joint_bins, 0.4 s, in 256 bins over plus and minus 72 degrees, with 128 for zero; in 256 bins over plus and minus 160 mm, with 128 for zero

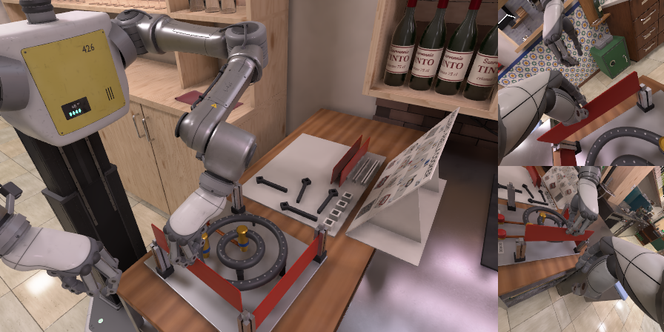R joints 41 97 -63 141 51 -37 43, 487 -323 220, 0 0 -100, 85 53 0, 32, tips 15 27 134, 26 76 135, 7 75 135, -11 43 71. L joints 87 23 -84 87 112 -42 -33, 575 -174 190, -3 -6 -100, 22 97 -7, 0, tips 17 -43 134, 26 -58 135, 6 -58 135, -11 -47 60. Torso joints 864. Base. Camera 895 -445 676, -43 69 -58, 86 50 -5

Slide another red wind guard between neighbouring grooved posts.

128 128 128 128 128 128 128 81 128 128 128 128 128 128 128 128 128 128 128 128 127 127 128 127 127 128 128 0 127 128 128 128 127 129 128 128 128 128 128 128 128 128 128 128
